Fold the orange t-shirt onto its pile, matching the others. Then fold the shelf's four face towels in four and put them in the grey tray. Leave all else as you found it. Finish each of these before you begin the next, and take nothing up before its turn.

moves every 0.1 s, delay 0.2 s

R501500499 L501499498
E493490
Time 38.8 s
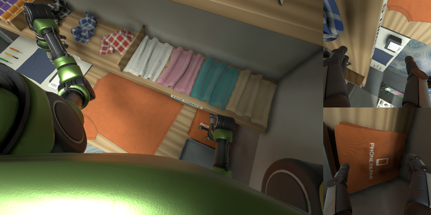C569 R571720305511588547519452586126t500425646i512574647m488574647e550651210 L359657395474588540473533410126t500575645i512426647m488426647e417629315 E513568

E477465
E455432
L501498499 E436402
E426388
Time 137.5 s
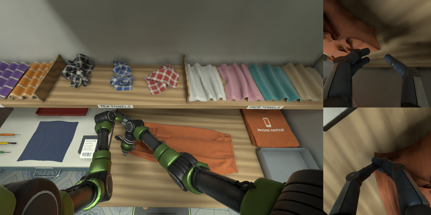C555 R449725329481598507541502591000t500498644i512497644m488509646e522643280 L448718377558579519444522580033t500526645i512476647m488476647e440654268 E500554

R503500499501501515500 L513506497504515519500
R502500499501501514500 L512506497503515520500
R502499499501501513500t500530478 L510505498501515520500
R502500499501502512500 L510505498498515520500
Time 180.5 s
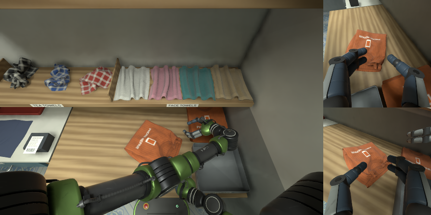C554 R517690298471537588588474540046t500468645i512531647m488531646e583629185 L536684347423558528538505593046t500532645i512469646m488469647e498633275 E500554

B500508491
B501522475
B502538458
B503549447
B503554442
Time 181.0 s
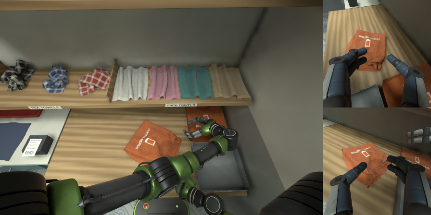C554 R515690297473537589589475537046t500468645i512531647m488531646e573630181 L536684346424557530540505591046t500532645i512469646m488469647e492633274 E500554

L495498499 B503552445
B502542454
B501527470
B501510487
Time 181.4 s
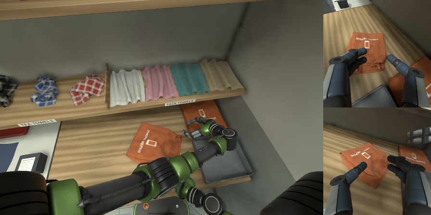C554 R510689299474537589589474537046t500468645i512531647m488531646e572629183 L531683348425558531541505591046t500532645i512469646m488469647e491633277 E500554

hold
hold
hold
hold
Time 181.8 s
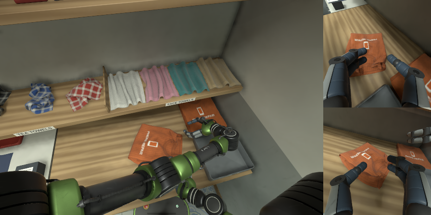C555 R518693295470537588588474541046t500468645i512531647m488531646e585632182 L538687345423558527537505593046t500532645i512469646m488469647e501636272 E500554

hold
hold
hold
hold
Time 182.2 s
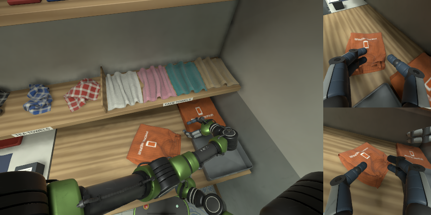C554 R519691298470537588588474541046t500468645i512531647m488531646e587631186 L537686347423558527536505593046t500532645i512469646m488469647e500635274 E500554

hold
R500500499
hold
hold
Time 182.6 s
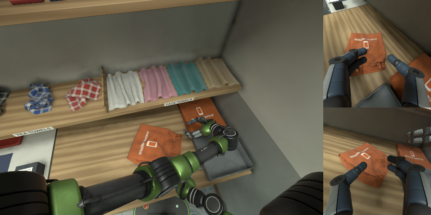C555 R519691292470537588588474541046t500468645i512531647m488531646e587631180 L539686342423558527536505593046t500532645i512469646m488469647e501635269 E500554

R498500499500499499500 L496500499500499498500
R499501499500498499500 L495500499499499496500
R501502500499496498500 L492502500498498493500
R501504500499494496500 L489504500497497490500
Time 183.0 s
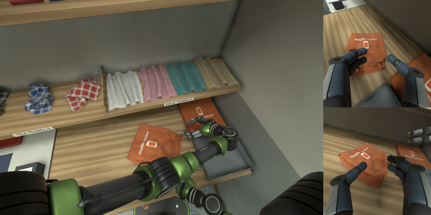C554 R520692298470537588587474541046t500468645i512531647m488531646e586631185 L539686347423558527536505593046t500532645i512469646m488469647e501636274 E500554

R500506501499493495500 L485507500496495487500
R500508502499491494500 L482509501495494484500
R500510503498490494500 L481512501495494483500
R501512503498490494500 L481513502495494482500
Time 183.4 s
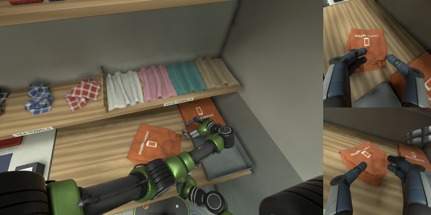C554 R520693298466539586584472546046t500468645i512531647m488531646e575632182 L536687347428566523534504594046t500532645i512469646m488469647e497639274 E500554

R500514503497490494500 L481515502495494482500
R500515503498490494500 L481517502495493482500
R500517504498490494500 L481518502495494482500
R500517504498490493500 L481519503495494482500
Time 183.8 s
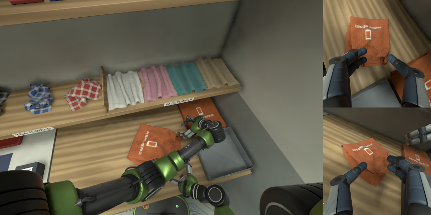C554 R521697299459543580576467556046t500468645i512531647m488531646e560637184 L531693348443581513528504596046t500532645i512469646m488469647e487645273 E500554

R499518504497490492500 L481520503495494482500
R498519505496491491500 L481522503494494482500
R497521507495493488500 L481525503494496484500
R496524509493494486500 L482527504494497485500
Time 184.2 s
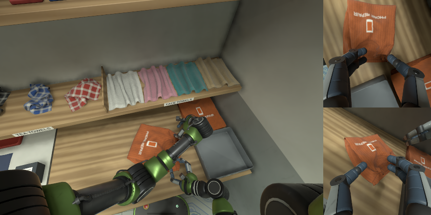C554 R521703300454548575566463565046t500468645i512531647m488531646e558641189 L525699349460591505522504598046t500532645i512469646m488469647e478649271 E500554

R494526512492495483500 L482530505494499487500
R493528514492496482500 L482532505494499487500
R492528514492497482500 L483533505493499487500
R492527513492497482500 L484531505493499487500
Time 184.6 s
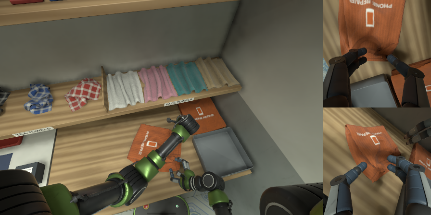C555 R519711298457561567555459572046t500468645i512531647m488531646e565646192 L519708345475597497519508598046t500532645i512469646m488469647e470651265 E500554

R493524511491497483500 L486528504494499490500
R494521510490497483500 L487525503496500493500
R494519509489497483500 L489522503497500495500
R495518508489497483500 L489521503497500495500
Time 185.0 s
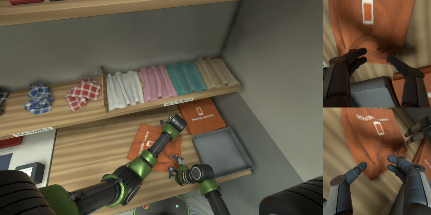C554 R518720307468574560544456578046t500468645i512531647m488531646e570651209 L516718352487599490520513597046t500532645i512469646m488469647e468652271 E500554

R495517507489498483500 L490519503497500496500
R495516506489498483500 L491518503497500496500
R496513505490498485500 L492515502497500496500
R496511504491498487500 L494512502497500497500
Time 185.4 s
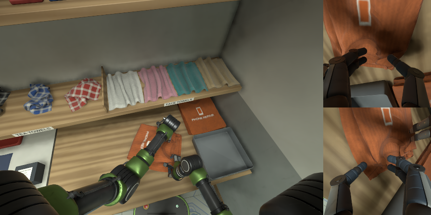C554 R517726309480584551535458584046t500468645i512531647m488531646e570654219 L513725352492599487521515597046t500532645i512469646m488469647e467652272 E500554

R497508502493498490500 L495508501498500498500
R498505501495499492500 L497505501498500498500
R499502501497499495500 L498503500
R500501500 L499501499
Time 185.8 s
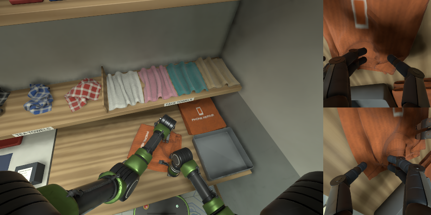C555 R515730305493591541526462589046t500468645i512531647m488531646e565657224 L510729348495598483521518596046t500532645i512469646m488469647e465651268 E500554

hold
hold
hold
hold
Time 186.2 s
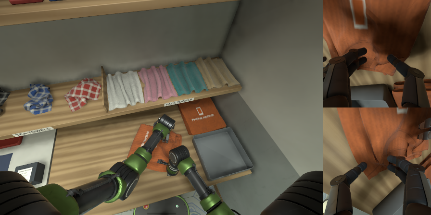C555 R515731305495592539525463590046t500468645i512531647m488531646e564657226 L509730348497598482521518596046t500532645i512469646m488469647e465651268 E500554

R499500499499500500500
R499501500498500500500
R500503501496500500500
R500505501495500500500
R501506502494499500500
R500506502494499501500
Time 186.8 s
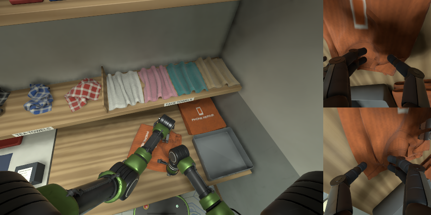C555 R515731306495593537525465591046t500468645i512531647m488531646e563658228 L509730348497598482521518596046t500532645i512469646m488469647e465651269 E500554

R500507502494499500500
R500507502494499500500
R500507502494499500500
R500507501494499500500
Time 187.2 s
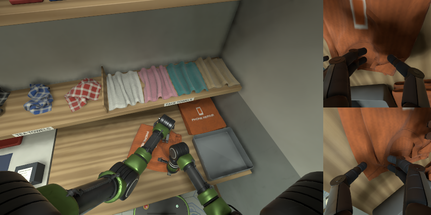C555 R515734306495595530524472593046t500468645i512531647m488531646e561658231 L509730348497598482521518596046t500532645i512469646m488469647e465651268 E500554

R499507501495500500500
R499506501495500500500
R500507501496500500500
R500507501496500501500
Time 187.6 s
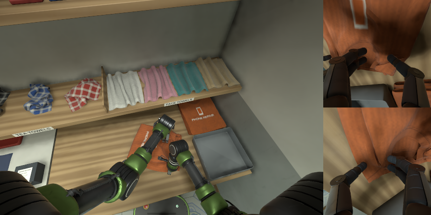C555 R515736307495597524523478595046t500468645i512531647m488531646e559658235 L509730348497598482521518596046t500532645i512469646m488469647e465651268 E500554

R499507500
R499507500497499500500
R499506500
hold
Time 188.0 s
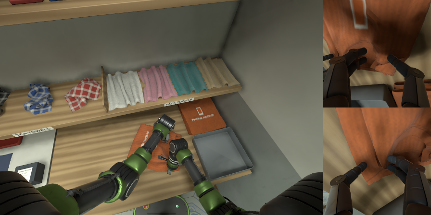C555 R515739307494598520523482596046t500468645i512531647m488531646e558658237 L509730348497598482521518596046t500532645i512469646m488469647e465651268 E500554

R500502500499500500500
hold
R500500499
hold
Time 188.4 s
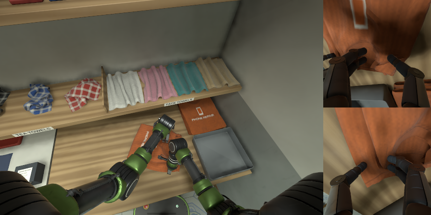C555 R515740308494598518522483596046t500468645i512531647m488531646e557658239 L509730348497598482521518596046t500532645i512469646m488469647e465651268 E500554

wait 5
R500500499
R500501499
R500502500
R499503500
R499503500
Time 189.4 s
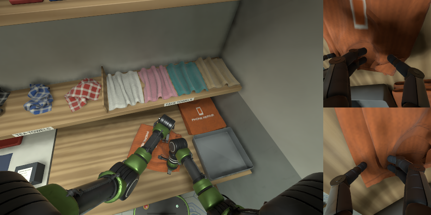C555 R515740307494598518523484596046t500468645i512531647m488531646e557658239 L509730348497598482521518596046t500532645i512469646m488469647e465651268 E500554

R499503500
R499503500
hold
R500502500
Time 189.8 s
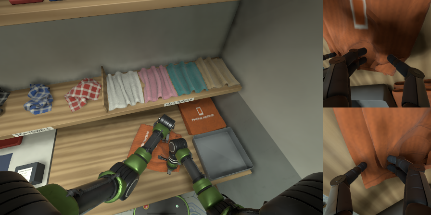C555 R515742308494598518523484596046t500468645i512531647m488531646e557658239 L509730348497598482521518596046t500532645i512469646m488469647e465651268 E500554

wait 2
Rt500501500i500498500m500499500
R500501500t500505500i500495500m500495500
R500502501
R500502502t500505500i500495500m500495500
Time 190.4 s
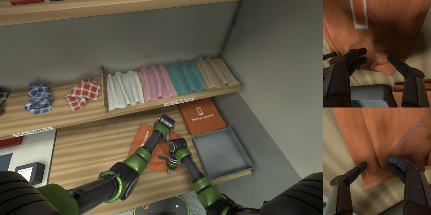C555 R515742308494598518523484596044t500469645i512530647m488530646e556658240 L509730348497598482521518596046t500532645i512469646m488469647e465651269 E500554

R501502503t500505500i500495500m500495500
R501502504i500495500m500495500
R501502504t500504500i500495500m500495500
R501502504t500504500i500495500m500495500
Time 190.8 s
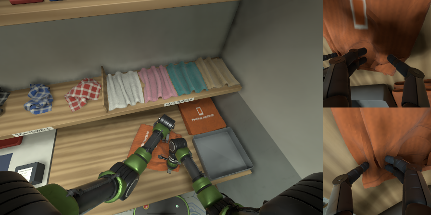C555 R515742309494598518523484596033t500475645i512524647m488524647e556658241 L509730348497598482521518596046t500532645i512469646m488469647e465651269 E500554

R501502503t500504500i500495500m500495500
R501502503t500504500i500495500m500495500
R501502503t500504501i500494500m500495500
R501502503t500504501i500494500m500495500
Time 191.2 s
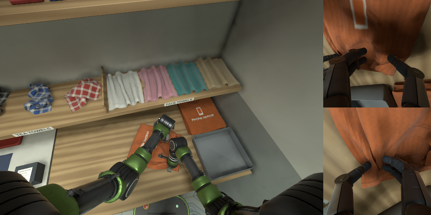C555 R515742310494598518523484596024t500478645i512519647m488520647e556658242 L509730348497598482521518596046t500532645i512469646m488469647e465651269 E500554

R501502503t500504500i500494500m500495500
R501503503t500506500i500494500m500495500
R501503503t500506500i500493500m500495500
R501502503i500493499m500495500
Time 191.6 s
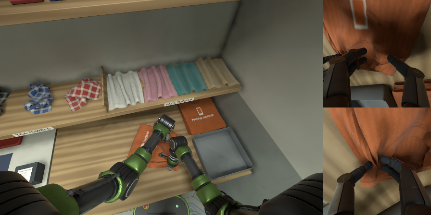C555 R516742312494598518523484596016t500482646i512515647m488515647e555658243 L509730348497598482521518596046t500532645i512469646m488469647e465651269 E500554

R501503502t500500499i500492499m500495500
R501503502t500500499i500492499m500494500
R500502501m500494500
Rt500501500i500497499m500494500
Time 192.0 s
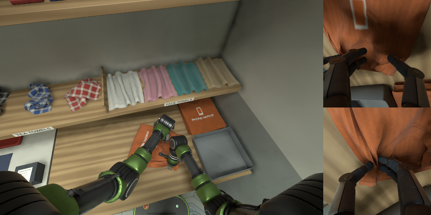C555 R516742313494598518523483596011t500482646i512510648m488511647e555658244 L509730348497598482521518596046t500532645i512469646m488469647e465651269 E500554

R500502499m500497500
Rt500511496i500489495m500492496
Rt500524489i500480490m500482491
R500502498t500534480i500472484m500474485
Rt500532480i500472484
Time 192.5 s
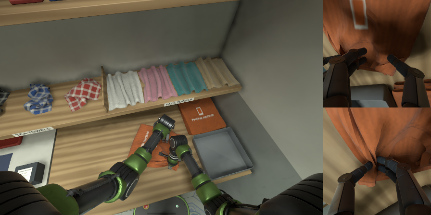C555 R516742313494598518523483596005t500484645i512506647m488507646e555658244 L509730348497598482521518596046t500532645i512469646m488469647e465651269 E500554

hold
Rt500529483
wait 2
R500502498501500500500 L501500500501500500500
R500501498503500499500 L503500501
R500501498505501499500 L505500502
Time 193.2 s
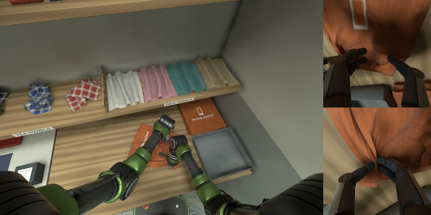C555 R516742313494598519523483596003t500488643i512507647m488508646e555658243 L509730348497598482521518596046t500532645i512469646m488469647e465651268 E500554

R500501497507501498500 L507500502501500500500
R500501497510501498500 L510502503502500500500
R499500497512501497500 L512503503
R499500498513501497500 L512505503503500500500
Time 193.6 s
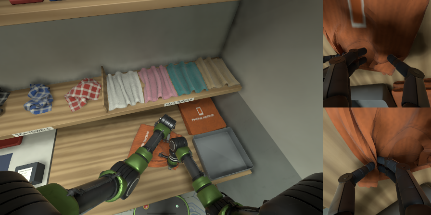C555 R516742313496597526523476594003t500488643i512507647m488507646e556658240 L511730349496599483521517596046t500532645i512469646m488469647e466651269 E500554

R499499498514501497500 L512507503
R500499498514501497500m500474485 L512508503503500499500
R500499498514501497500 L512508503
R500500498513502497500 L511510502503500499500
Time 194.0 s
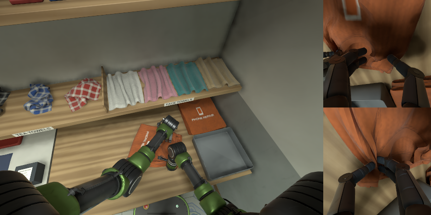C555 R516742313499592539523462589002t500488643i512507647m488508646e560658234 L515732350496599486521515597046t500532645i512469646m488469647e469649272 E500554

R499500498513502498500 L510512501
R499500498511501498500 L509513500503500499500
R499499498510501498500 L508512499
R499500499508500498500 L506511499502500499500
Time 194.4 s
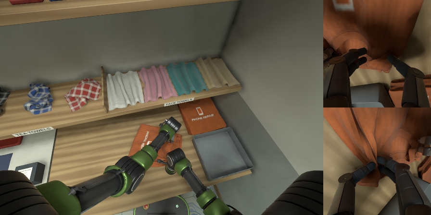C555 R516742312503586552523449583002t500488642i512507647m488508646e563658229 L519736351497599488521512597046t500532645i512469646m488469647e471648274 E500554

R500500499506500499500 L505509499
L503506499501500500500
Rt500527484
hold
